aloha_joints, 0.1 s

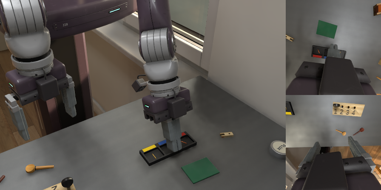R joints 17 8 48 99 0 25 -17, 366 -283 129, 1 0 -100, 0 -100 0, 94. L joints -32 52 28 65 -24 17 42, 537 -82 48, 35 -8 -93, -21 -98 0, 1. Torso joints 742. Camera 830 -456 513, -59 56 -58, 69 73 0
[-0.566, 0.899, 0.489, 1.137, -0.425, 0.295, 0.737, 0.01, 0.297, 0.131, 0.837, 1.735, -0.002, 0.431, -0.295, 1.00, 0.742]

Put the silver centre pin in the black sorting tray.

[-0.556, 0.845, 0.560, 1.169, -0.517, 0.240, 0.805, 0.04, 0.297, 0.132, 0.837, 1.735, -0.003, 0.430, -0.294, 1.00, 0.742]
